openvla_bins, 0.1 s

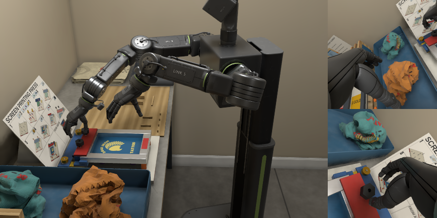R -348 96 1493, 1 87 49, -90 22 -38, 47, tips 13 10 105, 20 69 106, 5 69 105, -9 34 55, -19 33 49. L -126 23 1209, 2 87 48, 98 -11 16, 81, tips 13 10 103, 18 -89 104, 3 -90 105, -11 -90 102, -24 -88 86. Base. Camera 962, -2 -88 -48

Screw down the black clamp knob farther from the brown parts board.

128 128 128 128 128 128 148 128 128 128 128 128 128 128 128 128 128 128 128 128 128 128 128 128 128 128 128 128 255 128 128 128 128 128 128 128 128 128 128 128 128 128 128 128 128 128 128
